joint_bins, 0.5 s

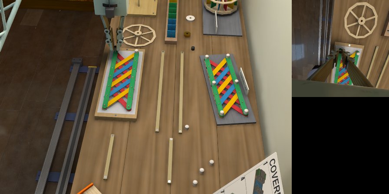R joints -71 51 84 0 45 -19, 326 850 71, 0 0 -100, 100 0 0, 12. Torso joints 154. Camera 554 -377 1079, -6 68 -73, 100 8 0

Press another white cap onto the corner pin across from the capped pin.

128 130 128 128 126 128 0 128
